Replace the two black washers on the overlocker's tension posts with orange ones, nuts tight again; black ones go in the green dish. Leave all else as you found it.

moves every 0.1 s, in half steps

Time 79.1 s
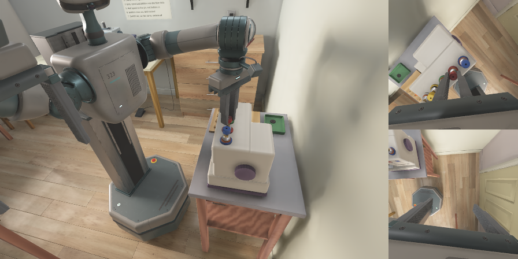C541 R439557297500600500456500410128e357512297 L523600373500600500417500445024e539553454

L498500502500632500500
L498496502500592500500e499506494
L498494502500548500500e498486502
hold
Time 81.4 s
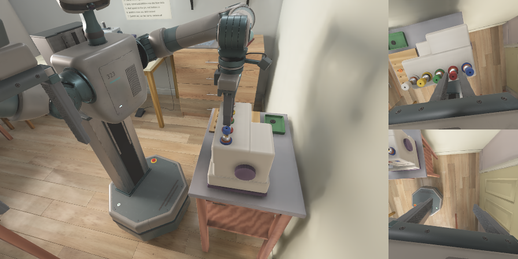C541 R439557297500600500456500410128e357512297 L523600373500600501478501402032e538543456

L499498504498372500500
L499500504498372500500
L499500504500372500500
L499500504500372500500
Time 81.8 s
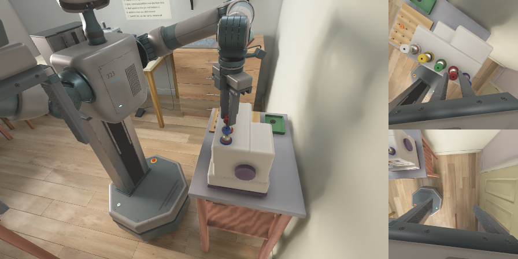C541 R439557297500600500456500410128e357512297 L523600373500600500553500415032e537538457

L498498502500372500500e488470500
L500498502500372500500
L498498502500372500500e490478498
L499498504498374500500
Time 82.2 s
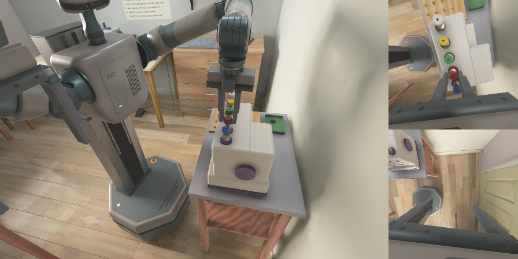C541 R439557297500600500456500410128e357512297 L523600373500600500597500477032e535533457

L499500504498374500500
L499498504500374500500
L500498502500374500500
L498498502500372500500
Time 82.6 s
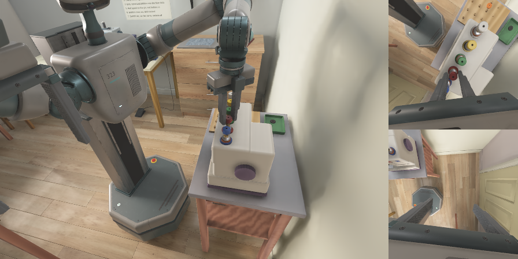C541 R439557297500600500456500410128e357512297 L523600373500600500586500550032e533529458

L500498502500372498500
L499498504500372500500
L499498504500372500500e477460494
L497498504500372500500
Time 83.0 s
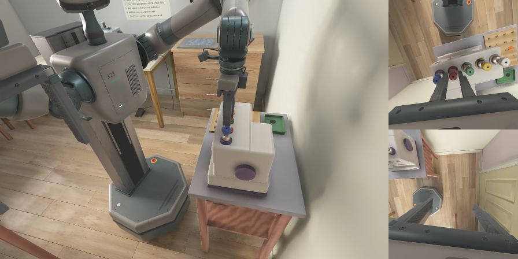C541 R439557297500600500456500410128e357512297 L523600373500600500526500597032e530523458

L498498502500372500500
L500498502500372498500
L500500502500370500500
L499498504500380500488
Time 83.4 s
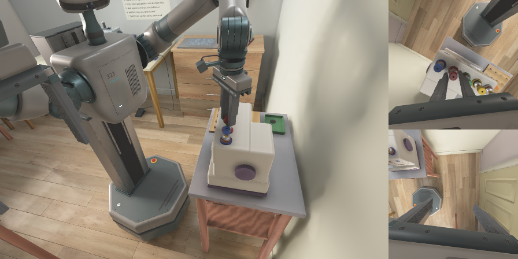C541 R439557297500600500456500410128e357512297 L523600373500600500450500587029e525515457

L499498504500450500500
L500498502500534500500
L499498504500596500500
L499498504498620500495
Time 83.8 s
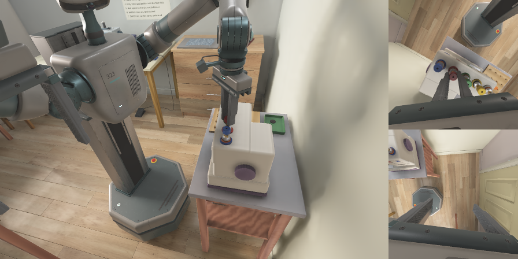C541 R439557297500600500456500410128e357512297 L523600373500600500467500594024e525516457

L500498502500628500500e526540502
L500498502500628500500
L500498502498628500500
L500498502500628500500
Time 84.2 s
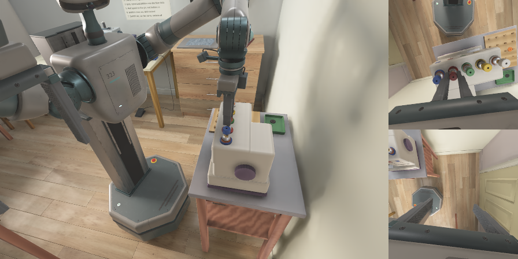C541 R439557297500600500456500410128e357512297 L523600373500600500542500591024e529522457

L500498502500628500500
L500498502500628500500
L500498502500628500500e516536498
L500498502500630500500
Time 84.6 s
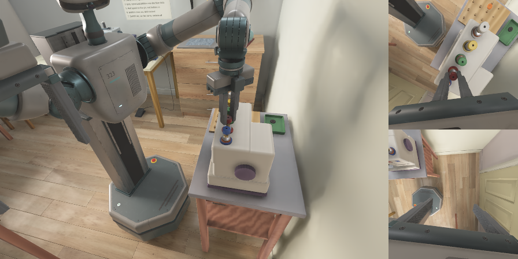C541 R439557297500600500456500410128e357512297 L523600373500600500594500535024e533529458

L500498502500630502500
L500498502500628502500
L500498502500628502500
L500498502500628500500e509530495
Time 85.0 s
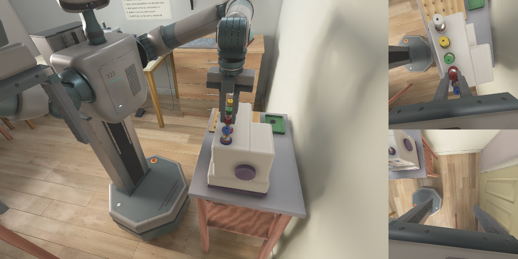C541 R439557297500600500456500410128e357512297 L523601373500600500591500458024e536535457

L498498502500628500500
L498498502500628500500
L498498502500628500500
L498498502500630500500
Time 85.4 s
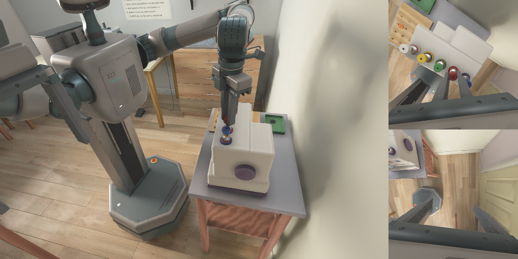C541 R439557297500600500456500410128e357512297 L523601373500600500535500407024e537540457

L498498502500630500500e505526491
L498498502500628500500
L497498504502628500500
L497498504502628500500
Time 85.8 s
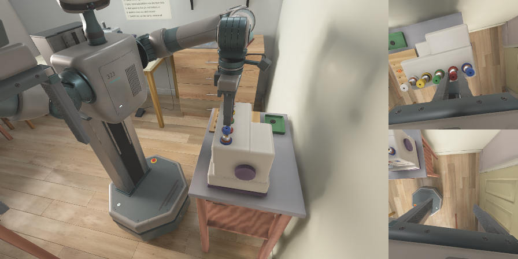C541 R439557297500600500456500410128e357512297 L523601373500600500459500409024e538545456

L499498504502630500500
L499498504500630500500e502518488
L499498504500628500500
L499498504500624500500
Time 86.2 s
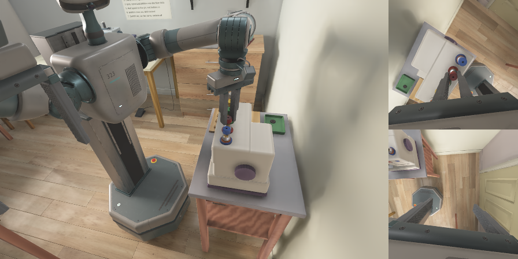C541 R439557297500600500456500410128e357512297 L523601373500600500407500464024e539549456

L499498504500590498500
hold
hold
hold
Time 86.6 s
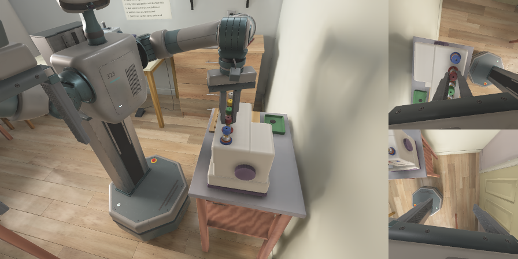C541 R439557297500600500456500410128e357512297 L523601373500600500400500493024e539551455

hold
L499498504500458498510
L499498504500414500508
L500498502500382500500
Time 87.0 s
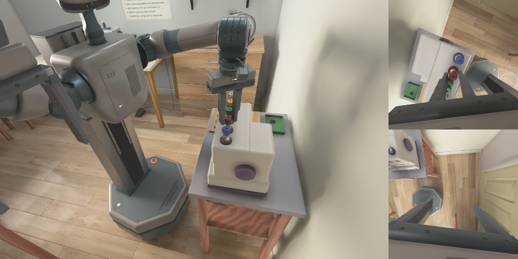C541 R439557297500600500456500410128e357512297 L523601373500600500407500463032e539550455

L500498502500374500500e494476499
L498498502500372500500
L498498502500372500500
L497498504500372500500
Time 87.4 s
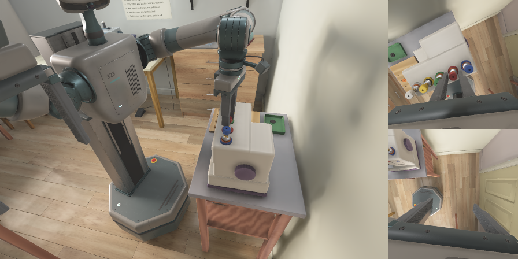C541 R439557297500600500456500410128e357512297 L523601373500600500459500409032e538546456

L499498504500372500500
L499498504500372500500
L500498502500372500500e491472503
L500498502500372500500
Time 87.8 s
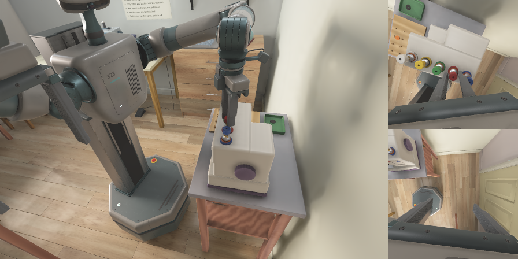C541 R439557297500600500456500410128e357512297 L523601373500600500535500406032e537542457

L498498502500370500500
L497498504498370500500
L497498504498372500500
L499498504500372500500
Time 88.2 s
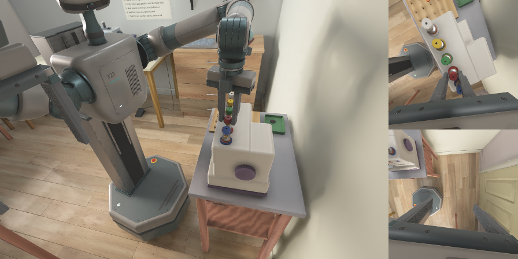C541 R439557297500600500456500410128e357512297 L523601373500600500591500459032e536537457

L500496502500372500500e488470498
L500498502500372500500
L500496502500372498500
L497498504500372500500e484464498
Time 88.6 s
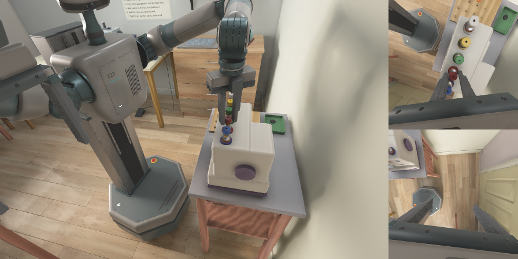C541 R439557297500600500456500410128e357512297 L523601373500600500594500535032e534531458

L499498504500372500500
L499498504500372500500
L499498504500370500500
L500498502498370498500
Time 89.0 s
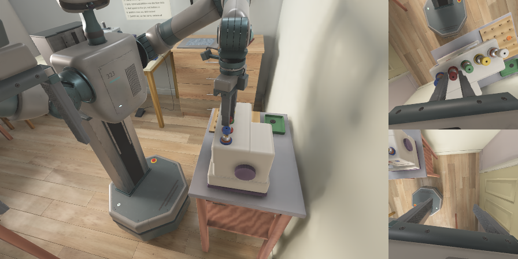C541 R439557297500600500456500410128e357512297 L523601373500600500542500591032e531525458

L500498502500372498500
L500496502500372500500e473460492
L498498502500372500500
L499496504500372500500
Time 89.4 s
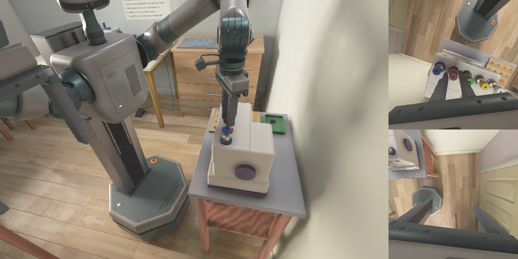C541 R439557297500600500456500410128e357512297 L523601373500600500466500594032e526518457

L499498504500386500487
L499498504500458500500
L500498502500540500500
L500498502500600500500
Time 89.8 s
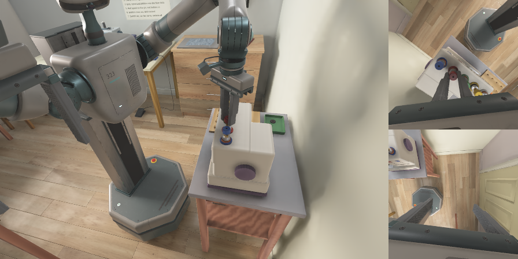C541 R439557297500600500456500410128e357512297 L523601373500600500451500587024e524515456

L500498502498622500500
L500498502498628500500
L500498502498628500500e524540502
L500498502500628500500
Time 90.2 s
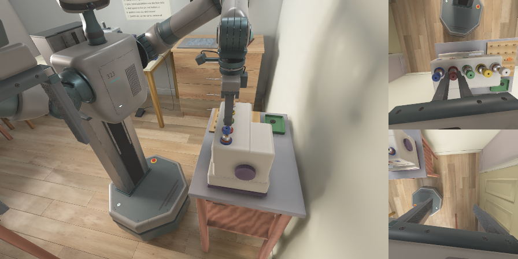C541 R439557297500600500456500410128e357512297 L523601373500600500526500597024e529522457

L500498502500628500500
L500498502500630500500
L500498502500630500500
L499498504500628502500
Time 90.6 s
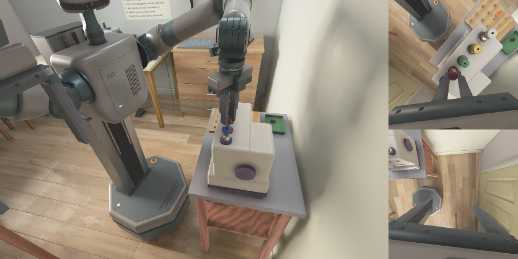C541 R439557297500600500456500410128e357512297 L523601373500600500581500558024e533529458

L499498504500628502500e515534496
L499498504500628500500
L499498504500628502500
L500498502500628502500
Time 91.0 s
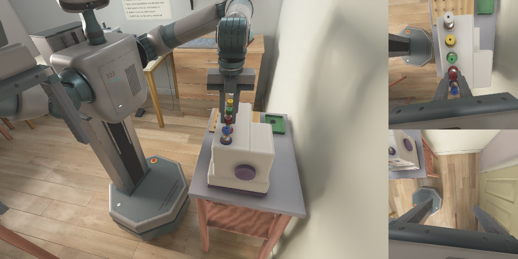C541 R439557296500600500456500410128e357512297 L523601373500600500597500475024e535534458

L500498502500628500500
L500498502500628500500
L500498502500628500500e507528493
L499498504500630500500
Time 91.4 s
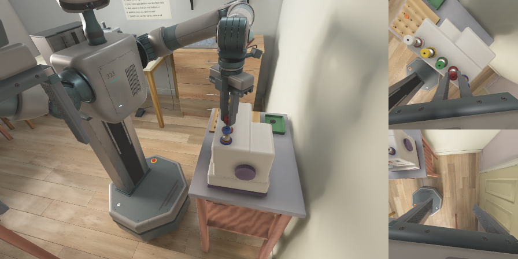C541 R439557297500600500456500410128e357512297 L523601373500600500551500414024e537540457

L499498504502630500500
L499498504502630500500
L500498502502628500500
L500498502502628500500
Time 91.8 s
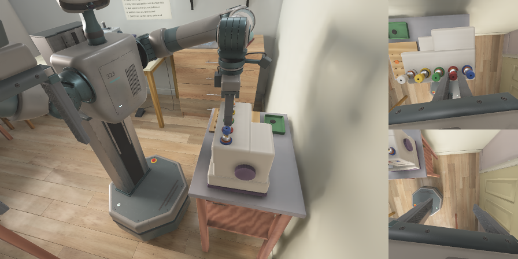C541 R439557297500600500456500410128e357512297 L523601373500600500476500403024e538545456

L500498502500628500500e502518490
L500498502500628500500
L500498502500628500500
L500498502500628498500
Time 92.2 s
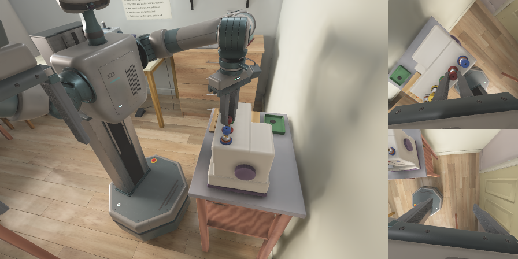C541 R439557297500600500456500410128e357512297 L523601373500600500415500448024e539548456

L500498502500622498500
L500498502500586498500
hold
L500498502500514500500
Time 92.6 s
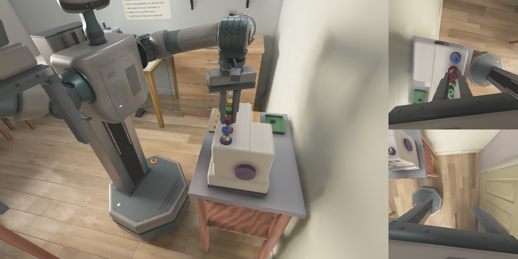C541 R439557297500600500456500410128e357512297 L523601373500600500400500492024e539551455

hold
hold
L500498502500458498510
L500498502500414498508
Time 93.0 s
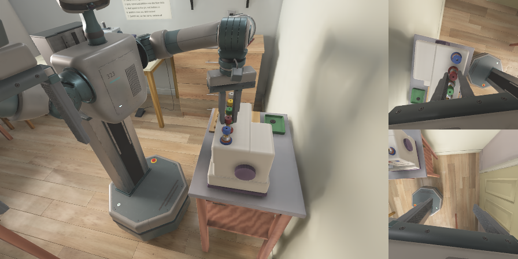C541 R439557297500600500456500410128e357512297 L523601373500600500402500481034e539551455

L500498502500382500500e496478501
L497500504500372500500
L499498504500372500500
L497498504500372500500
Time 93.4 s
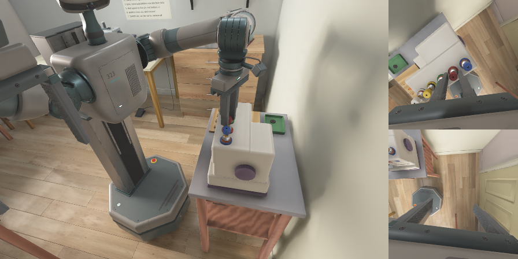C541 R439557297500600500456500410128e357512297 L523601373500600500442500418032e539547455

L497498504500372500500
L499498504500372500500e494476501
L499498504500372500500
L499498504498370500500
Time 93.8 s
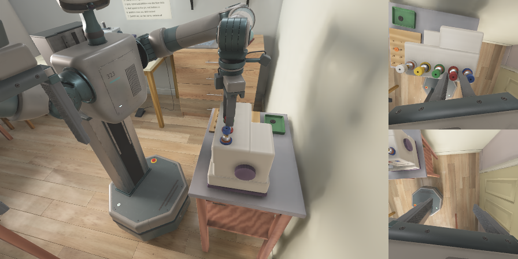C541 R439557297500600500456500410128e357512297 L523601373500600501516501401032e538543456

L498498502498370500500
L498498502500372500500
L498498502500372500500e490472500
L500498502500372500500
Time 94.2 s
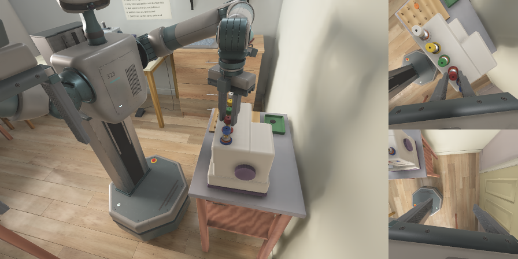C541 R439557297500600500456500410128e357512297 L523601373500600500581500442032e537539457

L499498504498372500500
L499496504498372500500
L499498504500372500500
L500498502500372500500e484464498
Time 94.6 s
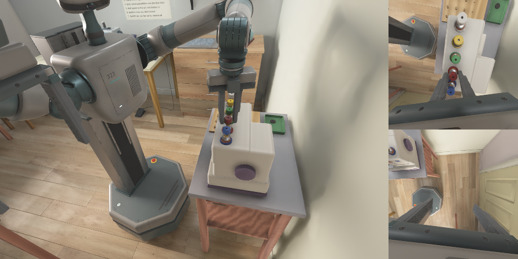C541 R439557297500600500456500410128e357512297 L523601373500600500599500516032e535534458

L498498502500372500500
L498496502500370500500
L497498504500370500500
L499498504500372500500
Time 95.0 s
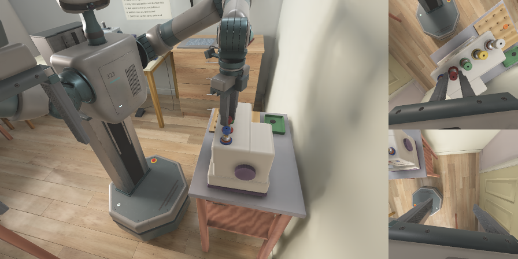C541 R439557297500600500456500410128e357512297 L523601373500600500559500581032e532527458

L499498504500372500500
L499498504500372498500
L500498502500372498500e473458492
L500498502500372500500
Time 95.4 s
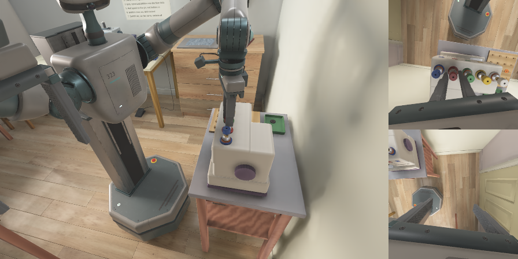C541 R439557297500600500456500410128e357512297 L523601373500600500485500599032e528521457

L500496502500372500500
L499498504500386500487
L499498504500458500500
L500498502500540500500
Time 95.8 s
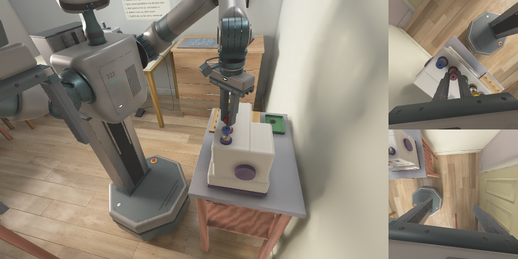C541 R439557297500600500456500410128e357512297 L523601373500600500440500580023e524515456

L500498502500600500500
L500498502500622500500
L500498502498628500500
L500498502500628500500e524540502
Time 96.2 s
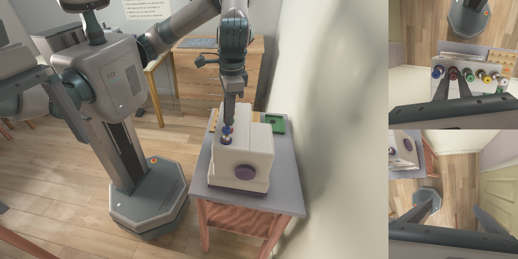C541 R439557297500600500456500410128e357512297 L523601373500600500507500600023e529521457

L500498502500628500500
L500498502500628500500
L500498502500628500500
L500498502500628500500
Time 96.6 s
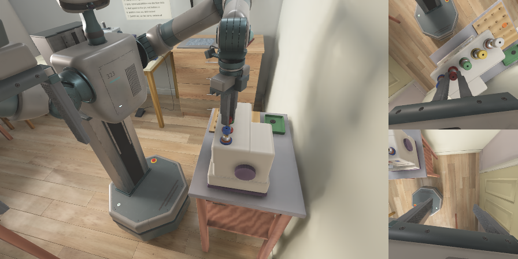C541 R439557297500600500456500410128e357512297 L523601373500600500568500573023e532528458

L500498502500628500500e514536498
L500498502500630500500
L500498502500630502500
L500498502500628502500
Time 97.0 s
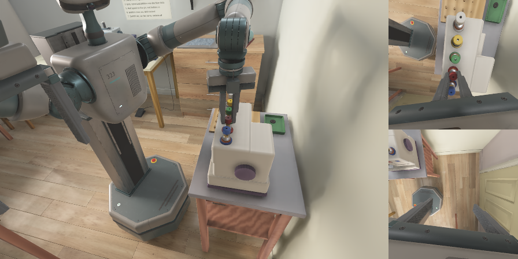C541 R439557297500600500456500410128e357512297 L523601373500600500600500494023e535534457

L500498502500628502500e511530496
L500498502500628502500
L500498502500628502500
L500498502500628500500
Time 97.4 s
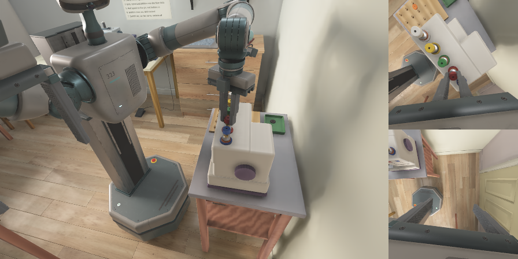C541 R439557297500600500456500410128e357512297 L523601373500600500567500426023e537539457

L500498502500630500500
L500498502500630500500
L500498502500628500500
L500498502500628500500e503522490
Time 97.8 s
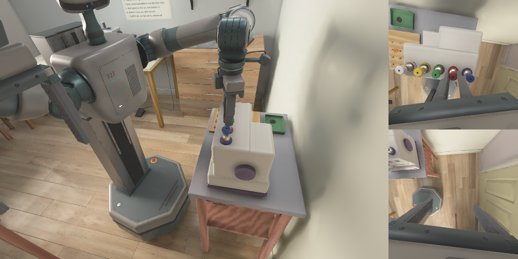C541 R439557297500600500456500410128e357512297 L523601373500600500495500400023e538544457

L500498502500628500500
L500498502500630500500
L500498502500628500500
L500498502500628500500
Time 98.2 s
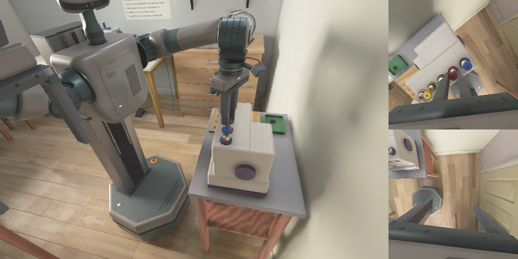C541 R439557297500600500456500410128e357512297 L523601373500600500426500433023e539548456

L500498502500628500500
L500498502500622500500
L500498502500586500500
L499498504500544500500e499500496
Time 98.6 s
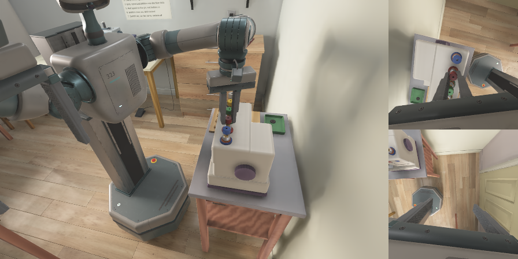C541 R439557297500600500456500410128e357512297 L523601373500600500400500490023e539552455

hold
hold
hold
L500498502500456500510
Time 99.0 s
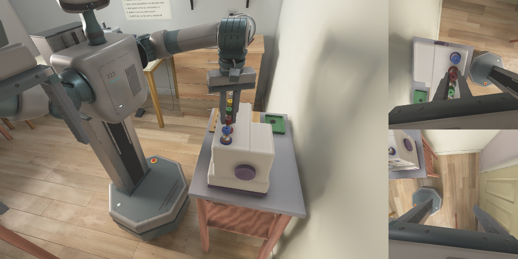C541 R439557297500600500456500410128e357512297 L523601373500600500400500492023e539551455

L500498502500414500509
L499498504500382500500
L497498504500374500500
L497498504500372500500
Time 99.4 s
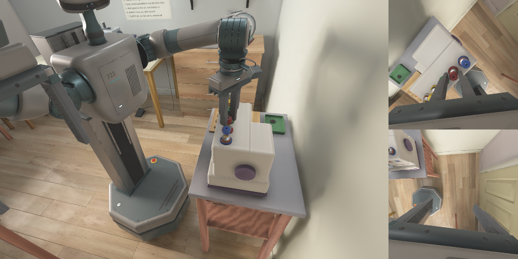C541 R439557297500600500456500410128e357512297 L523601373500600500428500431032e539549455

L498498502500372500500e494474501
L499498504500372500500
L500498502500372500500
L499498504500372500500
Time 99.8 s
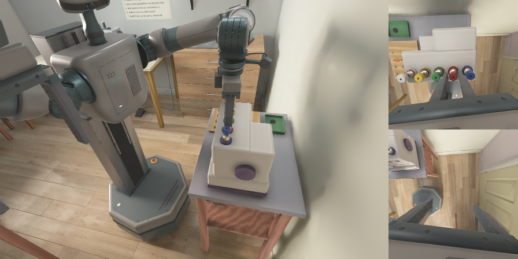C541 R439557297500600500456500410128e357512297 L523601373500600500497500400032e538544456

L498498502500372500500
L498498502498372500500
L498498502498372500500
L499498504500372500500e491472503
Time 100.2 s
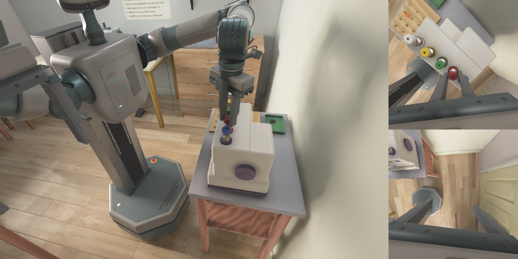C541 R439557297500600500456500410128e357512297 L523601373500600500568500427032e537541457

L499496504500370500500
L500496502500370500500
L497498504500372500500
L500498502500372500500
